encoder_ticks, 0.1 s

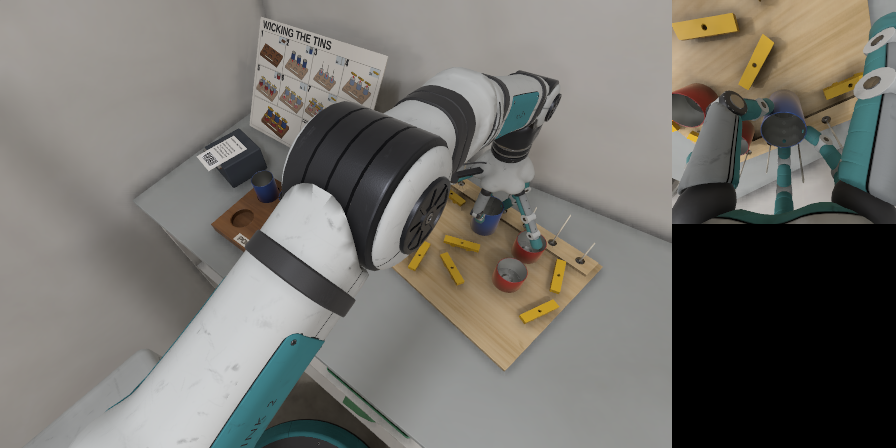R joints -4 64 53 0 63 4, 771 48 74, 0 0 -100, 100 0 0, 50, tips 0 -33 147, 112 -36 130, 19 27 146, -19 27 147, -112 -36 130. Torso joints 712. Base. Camera 269 -102 672, 36 49 -80, 69 -71 -12
2004,2775,2656,2045,2762,2095,50,0,-33,147,112,-36,130,19,27,146,-19,27,147,-112,-36,130,712,0,0,2048

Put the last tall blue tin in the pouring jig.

2004,2772,2660,2045,2761,2096,35,0,-26,144,106,-34,135,16,22,144,-17,23,145,-106,-34,135,712,0,0,2048
